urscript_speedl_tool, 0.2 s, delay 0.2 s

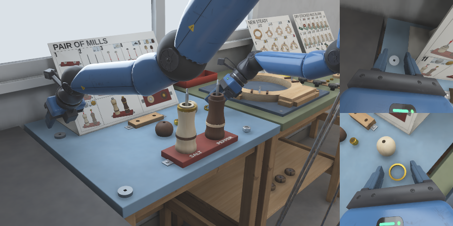R 151 411 1109, -71 71 -3, -4 0 100, 73. L -337 380 879, -48 71 52, 74 0 67, 45. Base. Camera 422, 0 38 93, 100 0 0

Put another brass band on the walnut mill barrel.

speedl(in_tool([-0.004, 0.002, 0.000, 0.00, 0.00, 0.00]), a=5) # right
rq_move(191) # right
speedl(in_tool([0.000, 0.000, 0.000, 0.00, 0.00, 0.00]), a=5) # left
rq_move(132) # left
set_base([0.000, 0.000, 0.00])
